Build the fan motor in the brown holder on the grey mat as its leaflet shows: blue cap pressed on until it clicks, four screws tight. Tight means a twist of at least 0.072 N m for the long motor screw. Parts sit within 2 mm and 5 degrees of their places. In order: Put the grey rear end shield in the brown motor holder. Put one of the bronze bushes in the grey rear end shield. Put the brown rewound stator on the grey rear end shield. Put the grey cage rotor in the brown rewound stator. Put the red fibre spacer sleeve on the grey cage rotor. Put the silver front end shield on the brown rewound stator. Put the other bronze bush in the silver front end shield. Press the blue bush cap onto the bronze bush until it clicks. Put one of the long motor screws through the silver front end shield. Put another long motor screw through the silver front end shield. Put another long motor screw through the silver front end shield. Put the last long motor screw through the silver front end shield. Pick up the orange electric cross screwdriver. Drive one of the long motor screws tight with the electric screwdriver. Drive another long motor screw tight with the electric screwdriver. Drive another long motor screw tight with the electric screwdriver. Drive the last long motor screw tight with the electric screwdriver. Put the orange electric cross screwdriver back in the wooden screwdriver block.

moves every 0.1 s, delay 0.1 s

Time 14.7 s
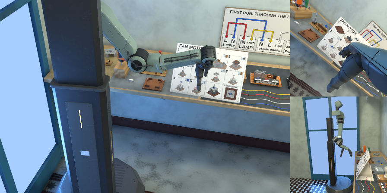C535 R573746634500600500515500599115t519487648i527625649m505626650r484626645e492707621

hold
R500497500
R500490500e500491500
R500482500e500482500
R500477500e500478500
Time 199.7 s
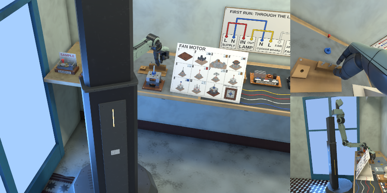C535 R527781745503600504556495583007t520537648i521574650m508553590r487549580e457724650

Rt500503501i500498501m500500501r500500501
Rt500502501i500498501m500500501r500500501
Rt500504500i501495500
Rt500506500i501494500
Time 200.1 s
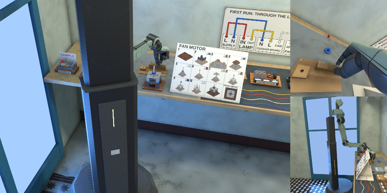C535 R527781745503600504556495583002t520540649i521571650m508553590r487548580e457724650

Ri501495500
Rt499500500i500497500
Rt500503498i500495498m500500499r500500499
Rt501507497i501493497m500499496r500500496
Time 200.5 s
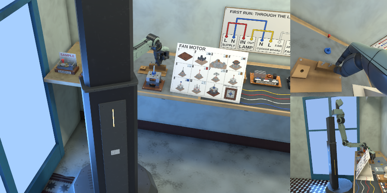C535 R527781745503600504556495583000t519543649i522567651m508553590r487548580e457724650

hold
Rt501507498i501495498m500500496r500500496
Rt501506499m500500496r500500497
R500500500m500500496r500500497
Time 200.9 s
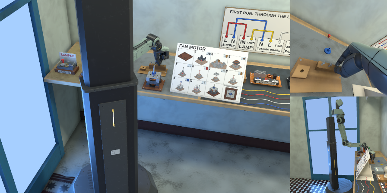C535 R527781745503600504556495583000t520546648i522565649m508552585r487548575e457724650

Rm500500496r500500497
R500499500m500500496r500501497
R500493500
R499484500m500501497r500501497
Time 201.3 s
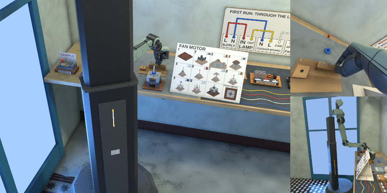C535 R527781745503600504556495583000t520546648i522565649m508552580r487549571e457724650

R499474499
R499467497
R496462490500499501500m500501499r500502499
R492461481500497501500
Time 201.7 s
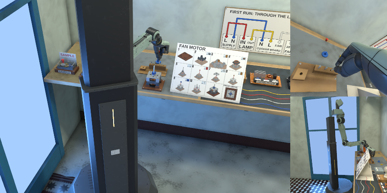C535 R527768744503600505555494583000t520546648i522565649m508553578r487550569e457724649

R488466471500496500500
R485471464500495500500
R483479460500494501500
R482486458500494501500
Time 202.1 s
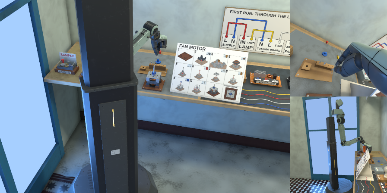C535 R521754731503600506550493586000t520546648i522565649m508554577r487552568e452725642

R481496457500494501500
R482505458500495501500
R486515466499496501500
R490522477499497501500
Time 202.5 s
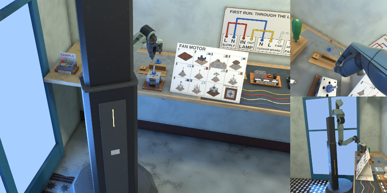C535 R513753713502600507543492590000t520546648i522565649m508554577r487552568e440725631

R494522488499498500500
R498517495499499500500
R500509498
R500503499
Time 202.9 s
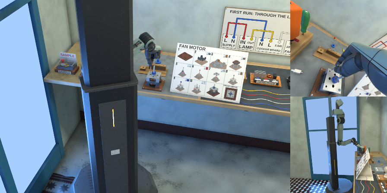C535 R511761708502600507540493591000t520546648i522565649m508554577r487552568e433725627

hold
hold
R499504501
R499507502500500499500
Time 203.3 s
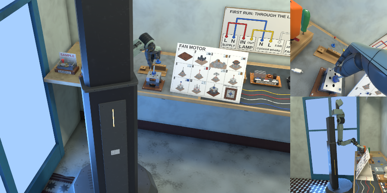C535 R511761708502600507541493591000t520546648i522565649m508554577r487552568e433725627

R499506501
R500503500
R500503500
R500503500
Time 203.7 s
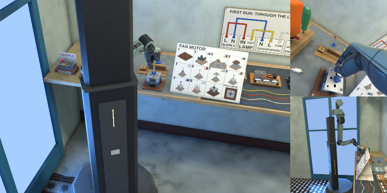C535 R511764708502600506540493591000t520546648i522565649m508554577r487552568e433725627

R500503500
R500504500
hold
hold
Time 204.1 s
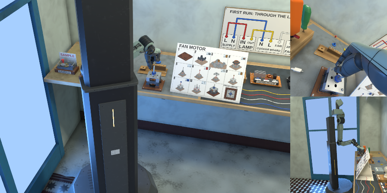C535 R511766708502600506541493591000t520546648i522565649m508554577r487552568e432725627

hold
hold
R500506500
R500512500
R500513500
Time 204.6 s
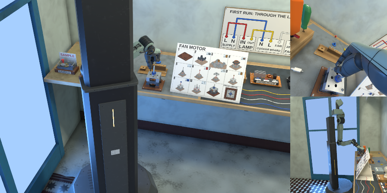C535 R511766708502600506540493591000t520546648i522565649m508554577r487552568e432725626

R500510500
R500506500
R499505500
hold
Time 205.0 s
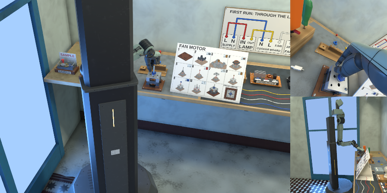C535 R511771708502600506540493591000t520546648i522565649m508554577r487552568e432725626

hold
hold
hold
Rt501504499i500497499
Rt500501500i500499500
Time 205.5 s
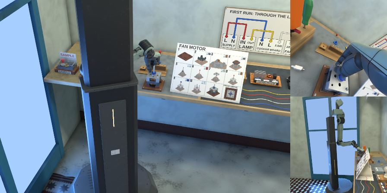C535 R511772708502600506540493591000t520546648i522565649m508554577r487552568e432725626

Rt500499500i500501500
hold
Rt500499500i500501500
Rt500499500i500501500
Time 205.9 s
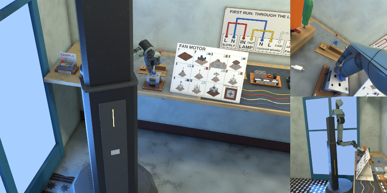C535 R511772708502600506540493591000t520545648i522566650m508554577r487552568e432725626

Rt500497500i499503500
Rt500496500i499504500
Rt500496500i499505500m500500502r500498504
Rr500498506
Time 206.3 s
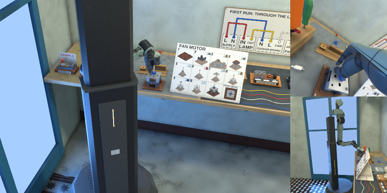C535 R511772708502600506540493591001t519542648i522569650m508554577r487552568e432725626

Ri500503500m500497506r500498507
Rt500499500m500499504r500499506
Rm500497506r500499505
Rm500498505
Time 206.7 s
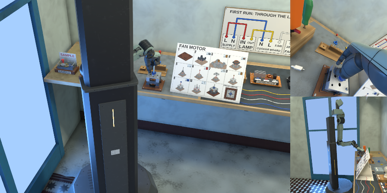C535 R511772708502600506540493591004t519540648i521573650m508552582r487549576e432725626

R500499500t500497500i499503500m500499504
R501492501m500501502r500500501
R502484504m500501502
R504479516m500501502
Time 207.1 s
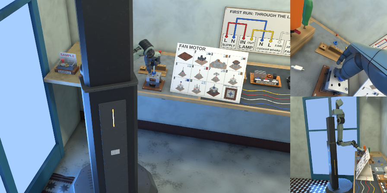C535 R511770709502600507541493591007t519537648i521575650m508551587r487548579e432725626

R507479529499500500500
R510486540m500501501
R512494548
R513502551
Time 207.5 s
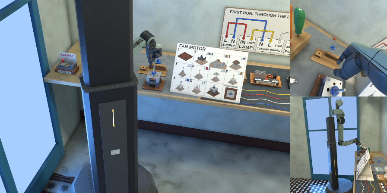C535 R514762720503600506541494591008t519536648i521576650m508552589r487548580e441726632

R513510549500500500500
R511521542
R508529534
R505531520501501500500
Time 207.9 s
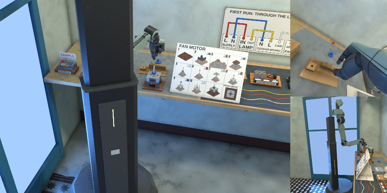C535 R519767741502600504541495591009t519536648i521576650m508552589r487548580e454724646

R502529508
R500523501
R500516498
R500508498
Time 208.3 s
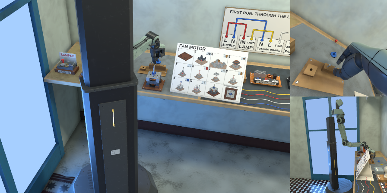C535 R521779747502600504541495591009t519536648i521576650m508552589r487548580e456724649

hold
hold
R499501500t500501500
R499502500t500504500i500497500
